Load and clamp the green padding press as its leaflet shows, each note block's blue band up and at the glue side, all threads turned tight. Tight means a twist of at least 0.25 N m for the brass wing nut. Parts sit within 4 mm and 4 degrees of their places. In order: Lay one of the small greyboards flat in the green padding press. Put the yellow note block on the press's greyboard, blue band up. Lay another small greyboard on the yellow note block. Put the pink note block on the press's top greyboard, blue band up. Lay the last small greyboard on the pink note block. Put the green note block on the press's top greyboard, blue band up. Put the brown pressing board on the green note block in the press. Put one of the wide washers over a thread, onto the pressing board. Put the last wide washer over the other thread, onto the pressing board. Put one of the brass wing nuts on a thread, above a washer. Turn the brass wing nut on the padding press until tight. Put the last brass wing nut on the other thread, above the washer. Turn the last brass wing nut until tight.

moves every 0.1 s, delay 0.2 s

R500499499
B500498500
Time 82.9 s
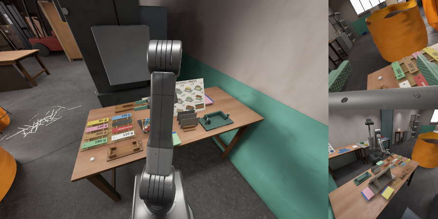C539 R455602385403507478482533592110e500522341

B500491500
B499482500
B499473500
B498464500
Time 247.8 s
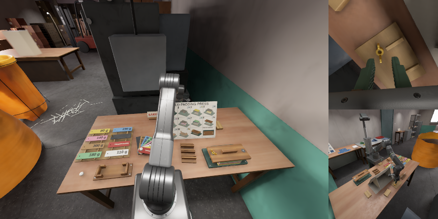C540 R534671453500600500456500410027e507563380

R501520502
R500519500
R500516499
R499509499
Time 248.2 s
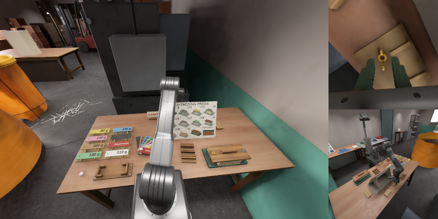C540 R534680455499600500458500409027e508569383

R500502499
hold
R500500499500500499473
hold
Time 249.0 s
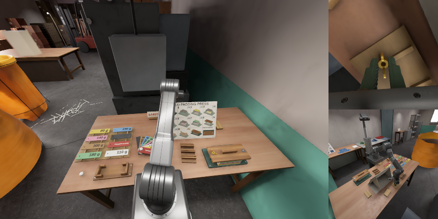C540 R535685455500600500458500409016e508572384

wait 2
R500486499
R502472499501500500500
R512459500503500500500
R522454501505501499500
R531450500507501499500
R535450499507501498500
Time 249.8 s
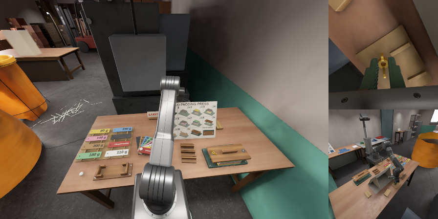C540 R538672455500600503458503409016e510562379

R539451496507501498500
R540452494507501497500
R541453491507501497500
R541454489507501497500
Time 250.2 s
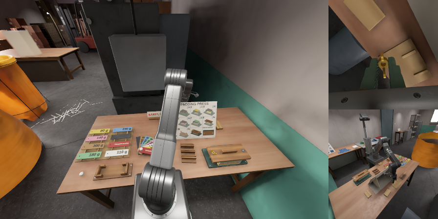C540 R552654455502599513457512411016e515554372

R542455487507500496500
R543457484506500495500
R543459481506500495500
R544462477505501495500
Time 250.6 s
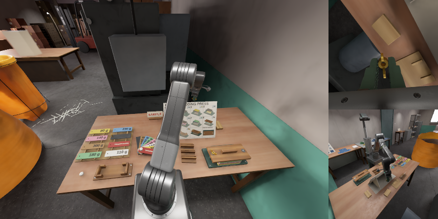C539 R570634450507597523457524413016e521544362

R545466473504501495500
R545470469503500495500
R544476464502500495500
R542482458500501496500
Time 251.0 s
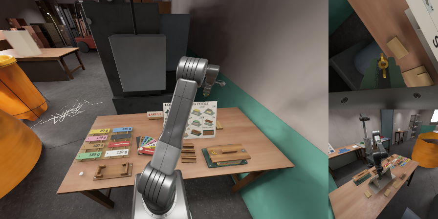C539 R592617439515594531459534415016e528535350

R540491454499501497500
R537498450497500497500
R533506447495500498500
R529512446495501500500
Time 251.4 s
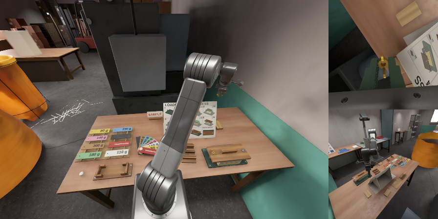C539 R608611424520593531460536416016e532532343

R525518446494502501500
R522523446494502502500
R518527446493501503500
R515530446493501504500
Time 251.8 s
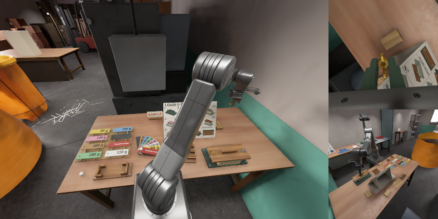C539 R621616401520595524459530414016e538530335

R513532447493502505500
R511534448494502505500
R508536449494502505500
R506537450494502506500
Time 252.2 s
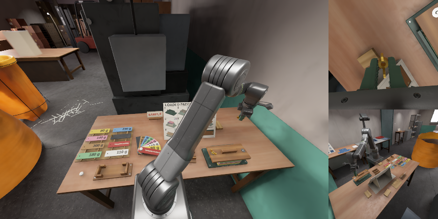C539 R628629378515598514456519412016e545532330

R504538453494502507500
R501539457495502507500
R499531466496502505500
R498521476497502504500
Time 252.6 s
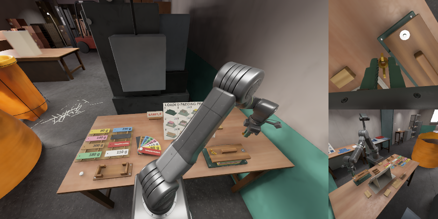C539 R631648355504600505452506413016e557538326

R499510487498501502500
R499503496
hold
hold
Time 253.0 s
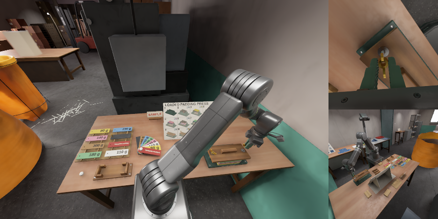C539 R630656346499600501450501413016e560540325

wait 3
R499499500
hold
hold
R499506500
R499513500
R499515499
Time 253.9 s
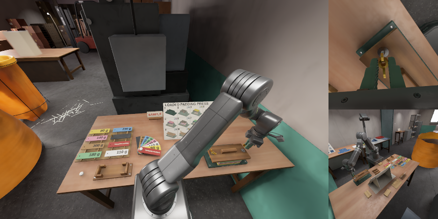C539 R630656346500600501450500413016e560540325

R500513499
R500510499
R499507499
R498505499
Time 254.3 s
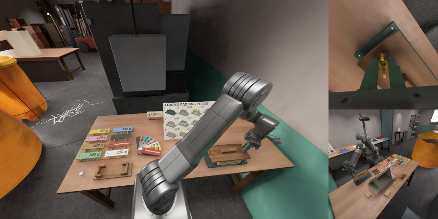C539 R631662346499600501450500413016e562543326

R499504499
R498503499
R498503499500504500500
R498503499500523500500
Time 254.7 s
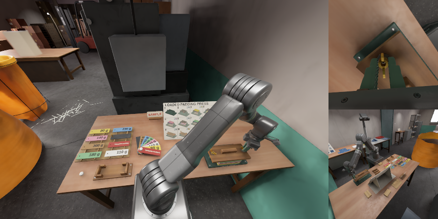C539 R631664346500600501450501413016e563544327

R498503498500544501500
R498503498500554501500
R498503498499556501500
R498503499499557500500
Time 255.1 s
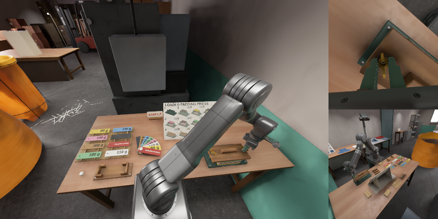C539 R631664346500600501425501434016e563544327

R498503499499557500500
R498502499500557500500
R498501499500557500500
R498500499500556500500
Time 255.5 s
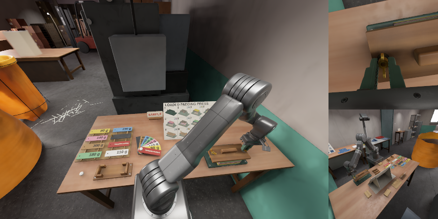C539 R631664346501600500401501511016e563544327

R498499499500556501500
R498498499500557501500
R498497499500553500500
R498497499500534500500
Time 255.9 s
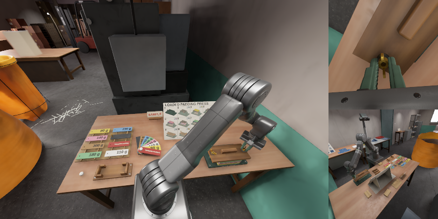C539 R630664346501600500441500581016e563544327

hold
hold
hold
R499497499499501500532
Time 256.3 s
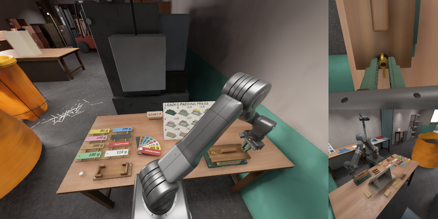C539 R630664346500600500488500599016e562544327

hold
R499497499500500500500
hold
hold
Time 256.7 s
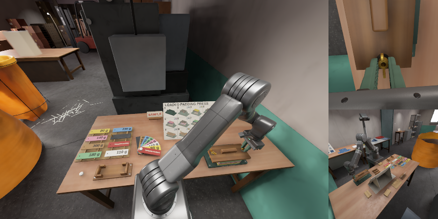C539 R630664346500600499489501599016e562544327

hold
R503501498
R510502495
R517503490
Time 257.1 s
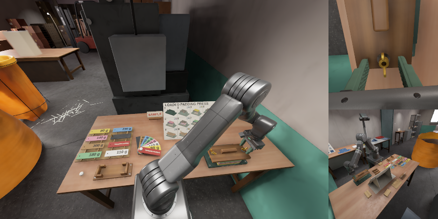C539 R630663346500600500488500599048e563543327

R520502486
R513500482
R501499478
R487499479
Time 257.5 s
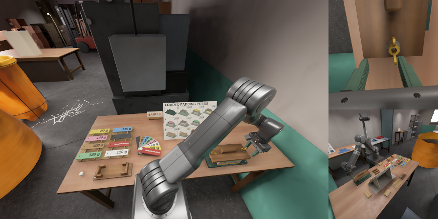C539 R638664341500600500488500599048e567547324

R475499484
R470499494
R470499505
R479499515
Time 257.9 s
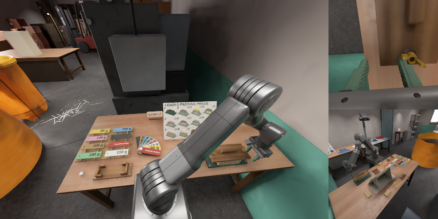C539 R631664335501600500488500599048e565543321

R492500521
R507500521
R520500517
R527500509
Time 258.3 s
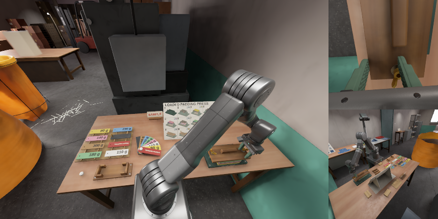C539 R625664341501600500488501599047e561540324

R529500498
R522499487
R510499479
R496499478
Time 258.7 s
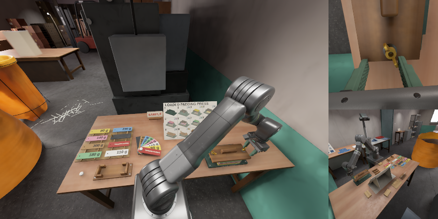C539 R636665343500600500488500599048e566546326

R482499480
R472499488
R469499498
R473500509
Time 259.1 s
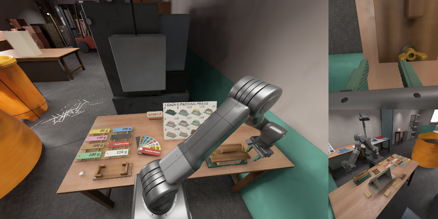C539 R633665335501600500488500599048e566544322

R484500518
R499500522
R513499521
R523499514
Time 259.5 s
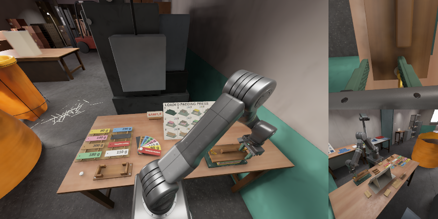C539 R625665339501600500489501599047e561540324

R529500505
R527500494
R519500483
R504499478
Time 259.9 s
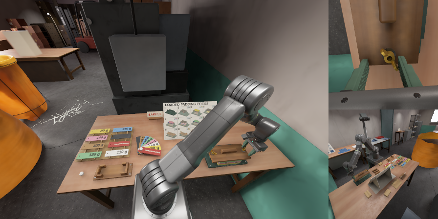C539 R635665344500600499488501599048e565546326

R489499478
R477499484
R470499492
R471499503
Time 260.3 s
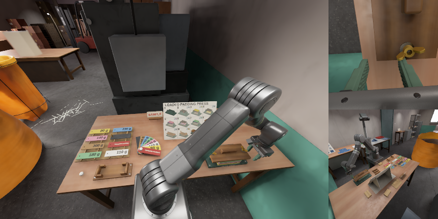C539 R633665335501600500488500599048e565544322

R477499513
R490500520
R505500522
R518500519
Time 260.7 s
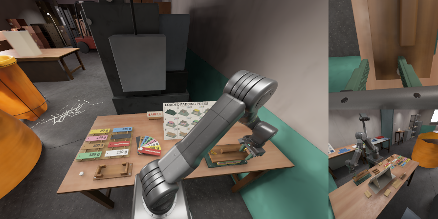C539 R625665338501600500488500599047e561540323

R527500511
R529499500
R525499488
R512499480
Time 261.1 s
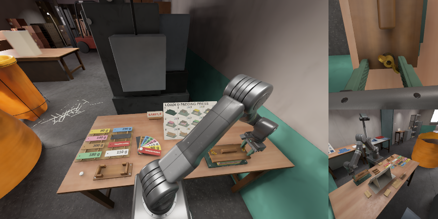C539 R633665344500600499488501599048e564545326

R498499477
R484499480
R473500486
R470500497
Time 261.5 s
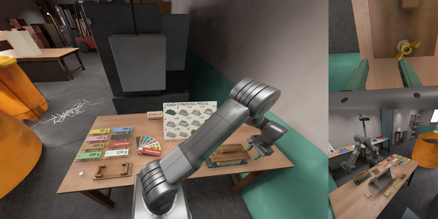C539 R636665337500600500488500599048e567546323

R471499508
R482499517
R496500522
R511500520
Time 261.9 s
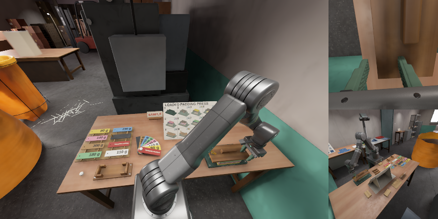C539 R625665337501600500488500599047e562541322

R522500515
R528500506
R529500495
R519499485
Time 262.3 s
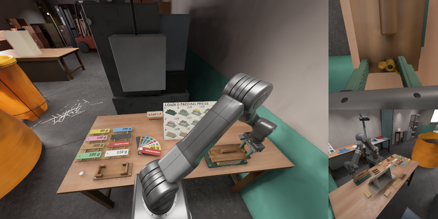C539 R631665344500600499488501599048e564544326

R505499479
R491499480
R479499485
R478499492
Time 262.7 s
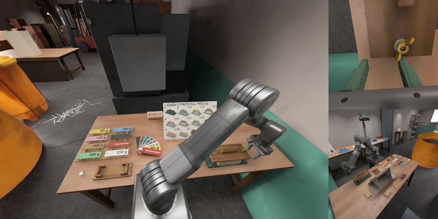C539 R637666338500600500488500599048e568547323

R487499497
hold
hold
hold
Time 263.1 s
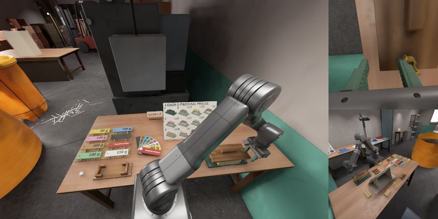C539 R631666335501600500489500599048e565543322

R499490500
R498482502
R498484515
R497494527
R498503528
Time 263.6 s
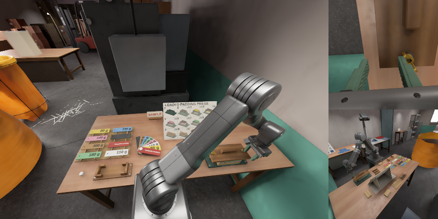C539 R631662336501600500488500599048e563541321

R498509519
R499513509
R499514503
R499509500
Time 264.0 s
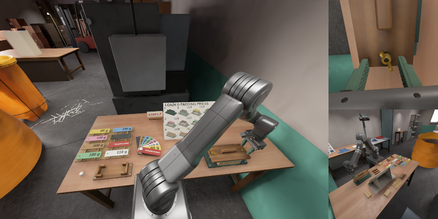C539 R630662346500600499488501599048e562543326

hold
R499499499
R499499499500500500460
R499499500500500500460
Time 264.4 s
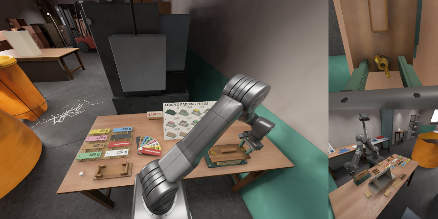C539 R630666347500600500488500599048e564545328

R499499500500500500460
hold
hold
R500500500500500500475
hold
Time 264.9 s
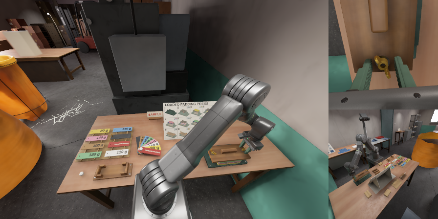C539 R630666347500600499488501599025e564545328

R500500500
R500500500500504500500
R500500500500522500500
R500500500500542499500
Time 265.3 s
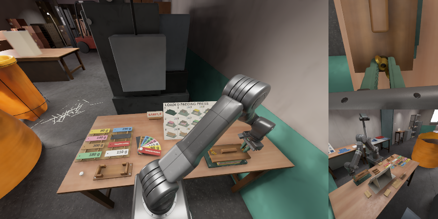C539 R630666347500600499489501599015e564546328

R499500500500553499500
R499500499500555500500
R499500499500554500500
R499500499500554500500
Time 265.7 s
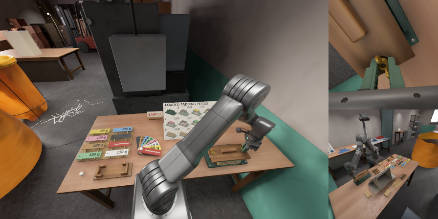C539 R630666347500600499557501582015e564546328

R499500499500555500500
R499500499500551500500
R498500499500532500500
R498500499499513500500
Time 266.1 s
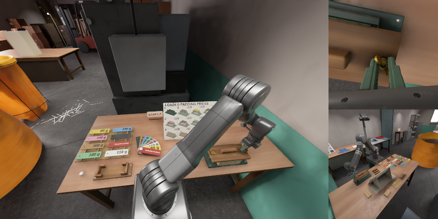C539 R631666347500600500596500527016e564546328

hold
hold
R498500499500502501514
hold
hold
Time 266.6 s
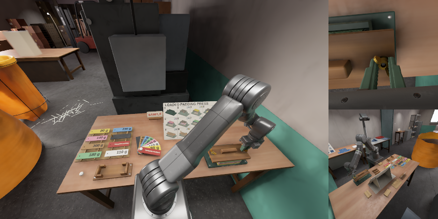C539 R630666347500600500600500509016e564545328

hold
hold
hold
R500497500
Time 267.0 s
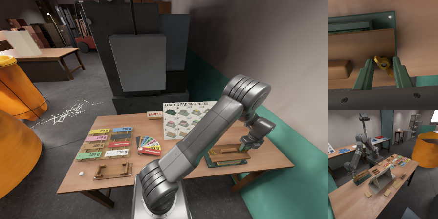C539 R630667346499600500600501508030e564546328

R500489500
R498480499500500499530
R494470497
R489464494
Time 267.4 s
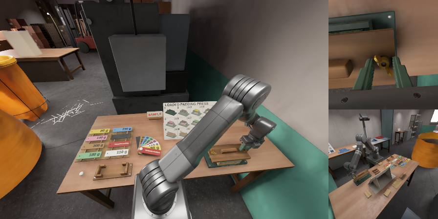C539 R630664346499600500600501507030e562543327

R485463491
R482466490
R484473491
R488481494
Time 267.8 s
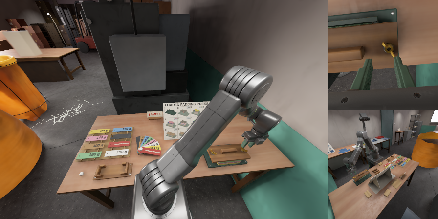C539 R626651344500600500600500507046e556536323

R494490497
hold
R499500499
hold
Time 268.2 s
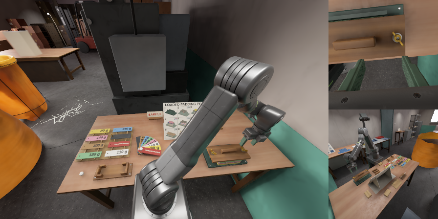C539 R622642342500600500600500507060e550530320

hold
hold
hold
hold
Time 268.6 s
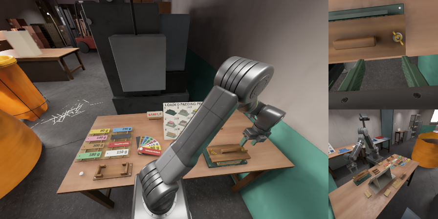C539 R622643342500600500600500507060e550530319

hold
hold
hold
hold
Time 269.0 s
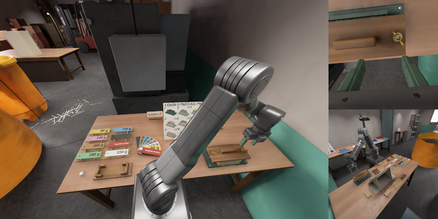C539 R622643342500600500600500507060e550530319

hold
hold
hold
hold
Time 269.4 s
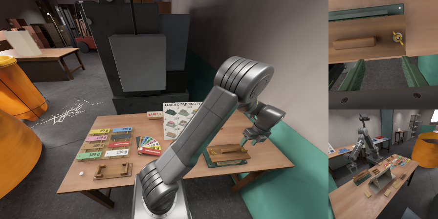C539 R622643342500600500600500507060e550530319

done
